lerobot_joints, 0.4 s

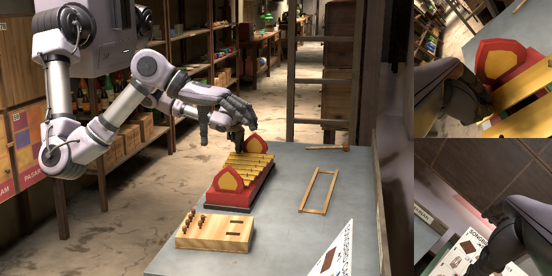R joints 11 27 132 23 -80 11, 522 -326 439, 36 1 -93, 92 14 36, 96, tips 15 -12 123, 26 105 124, 5 106 125, -16 106 122, -40 102 103. L joints -13 31 87 -7 -78 98, 309 575 97, -2 0 -100, 1 -100 0, 5, tips 15 -36 124, 21 -54 125, 5 -57 125, -12 -43 56, -28 -40 51. Torso joints 638. Base. Camera 798 -1297 728, -31 91 -29, 95 31 -3
{"right_j1.pos": 10.8, "right_j2.pos": 27.3, "right_j3.pos": 131.7, "right_j4.pos": 23.4, "right_j5.pos": -80.3, "right_j6.pos": 11.1, "right_grip.pos": 100, "right_thumb_x.pos": 15.0, "right_thumb_y.pos": -12.1, "right_thumb_z.pos": 123.1, "right_index_x.pos": 25.9, "right_index_y.pos": 105.4, "right_index_z.pos": 124.4, "right_middle_x.pos": 5.0, "right_middle_y.pos": 106.3, "right_middle_z.pos": 125.3, "right_ring_x.pos": -16.1, "right_ring_y.pos": 106.2, "right_ring_z.pos": 121.7, "right_little_x.pos": -39.7, "right_little_y.pos": 102.0, "right_little_z.pos": 103.2, "left_j1.pos": -13.4, "left_j2.pos": 30.6, "left_j3.pos": 87.3, "left_j4.pos": -7.0, "left_j5.pos": -78.1, "left_j6.pos": 98.3, "left_grip.pos": 5, "left_thumb_x.pos": 15.1, "left_thumb_y.pos": -35.6, "left_thumb_z.pos": 124.0, "left_index_x.pos": 21.0, "left_index_y.pos": -53.8, "left_index_z.pos": 125.1, "left_middle_x.pos": 5.0, "left_middle_y.pos": -57.2, "left_middle_z.pos": 124.6, "left_ring_x.pos": -11.8, "left_ring_y.pos": -42.8, "left_ring_z.pos": 55.5, "left_little_x.pos": -27.7, "left_little_y.pos": -40.0, "left_little_z.pos": 50.6, "t1.pos": 637.6, "forward.pos": 0.0, "left.pos": 0.0, "turn_left.pos": 0.0}

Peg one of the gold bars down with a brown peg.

{"right_j1.pos": 10.8, "right_j2.pos": 27.3, "right_j3.pos": 131.7, "right_j4.pos": 23.4, "right_j5.pos": -80.3, "right_j6.pos": 11.1, "right_grip.pos": 100, "right_thumb_x.pos": 15.0, "right_thumb_y.pos": -12.0, "right_thumb_z.pos": 123.1, "right_index_x.pos": 25.9, "right_index_y.pos": 105.4, "right_index_z.pos": 124.4, "right_middle_x.pos": 5.0, "right_middle_y.pos": 106.3, "right_middle_z.pos": 125.3, "right_ring_x.pos": -16.1, "right_ring_y.pos": 106.2, "right_ring_z.pos": 121.8, "right_little_x.pos": -39.7, "right_little_y.pos": 102.0, "right_little_z.pos": 103.2, "left_j1.pos": -13.4, "left_j2.pos": 30.5, "left_j3.pos": 87.3, "left_j4.pos": -7.0, "left_j5.pos": -78.0, "left_j6.pos": 98.3, "left_grip.pos": 9, "left_thumb_x.pos": 15.0, "left_thumb_y.pos": -34.7, "left_thumb_z.pos": 123.5, "left_index_x.pos": 21.1, "left_index_y.pos": -56.4, "left_index_z.pos": 124.7, "left_middle_x.pos": 5.0, "left_middle_y.pos": -59.4, "left_middle_z.pos": 124.5, "left_ring_x.pos": -11.6, "left_ring_y.pos": -42.1, "left_ring_z.pos": 56.1, "left_little_x.pos": -27.4, "left_little_y.pos": -39.7, "left_little_z.pos": 51.1, "t1.pos": 637.5, "forward.pos": 0.0, "left.pos": -0.1, "turn_left.pos": 0.0}
